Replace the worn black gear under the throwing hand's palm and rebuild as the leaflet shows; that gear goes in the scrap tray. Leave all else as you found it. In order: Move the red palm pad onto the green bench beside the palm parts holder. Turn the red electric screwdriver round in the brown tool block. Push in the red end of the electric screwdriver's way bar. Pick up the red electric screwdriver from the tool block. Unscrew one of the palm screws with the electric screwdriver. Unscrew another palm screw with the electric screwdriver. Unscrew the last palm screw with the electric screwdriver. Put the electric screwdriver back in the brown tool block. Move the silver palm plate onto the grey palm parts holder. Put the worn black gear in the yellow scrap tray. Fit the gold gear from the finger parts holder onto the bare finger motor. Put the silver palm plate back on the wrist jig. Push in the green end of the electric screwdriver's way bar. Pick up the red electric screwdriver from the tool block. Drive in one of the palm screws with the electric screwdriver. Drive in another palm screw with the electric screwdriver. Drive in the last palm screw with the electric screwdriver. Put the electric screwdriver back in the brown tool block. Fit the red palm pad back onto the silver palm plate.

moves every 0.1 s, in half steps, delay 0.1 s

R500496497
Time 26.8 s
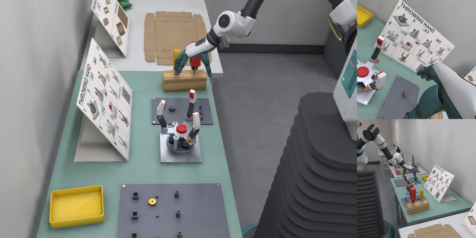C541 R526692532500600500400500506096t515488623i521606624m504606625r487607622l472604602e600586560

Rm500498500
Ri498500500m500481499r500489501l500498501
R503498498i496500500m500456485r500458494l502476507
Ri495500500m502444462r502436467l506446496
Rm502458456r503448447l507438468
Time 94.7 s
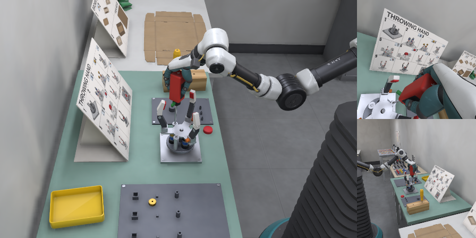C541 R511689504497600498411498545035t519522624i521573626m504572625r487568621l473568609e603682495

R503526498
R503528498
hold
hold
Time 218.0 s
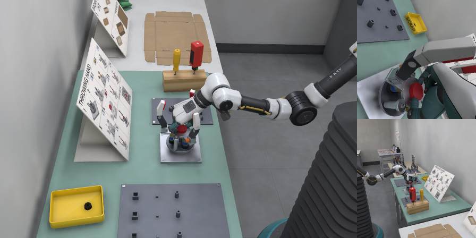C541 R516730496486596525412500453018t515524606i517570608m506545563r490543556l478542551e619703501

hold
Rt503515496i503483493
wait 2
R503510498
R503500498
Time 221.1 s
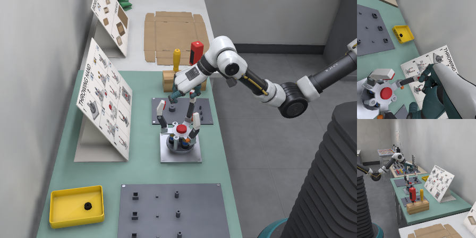C541 R517691498487596526412501452030t515516607i516579608m506543574r490541565l478539559e606691500

R537422577499500498500
R546442597
R546454597
R539464581
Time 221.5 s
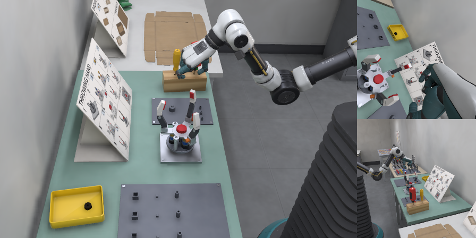C541 R524679515487596525412501453030t515516607i516579608m506543574r490540566l478539559e604688517

R528474556
R516484528
R509492509
hold
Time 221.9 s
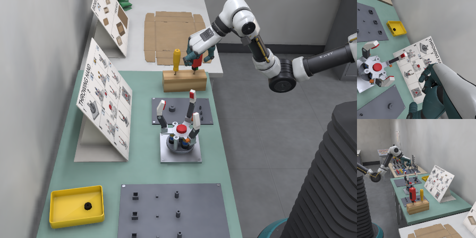C541 R527676522488596525412501452030t515516607i516579608m506543574r490540566l478539559e605687527

hold
hold
hold
hold
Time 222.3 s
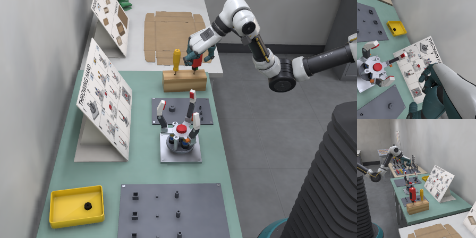C541 R528676522488596525412501452030t515516607i516579608m506543574r490540566l478539559e605687527

hold
hold
hold
hold
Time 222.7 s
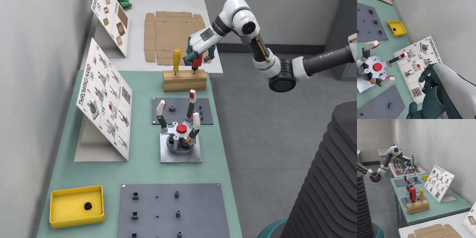C541 R528676522488596525412501452030t515516607i516579608m506543574r490540566l478539559e605687527

hold
hold
hold
hold
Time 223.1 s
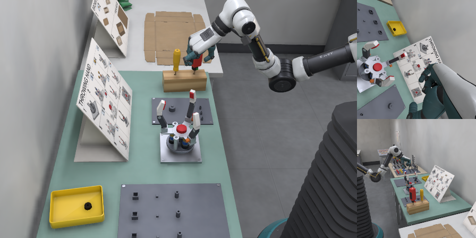C541 R527676522488596525412501452030t515516607i516579608m506543574r490540566l478539559e605687527

done
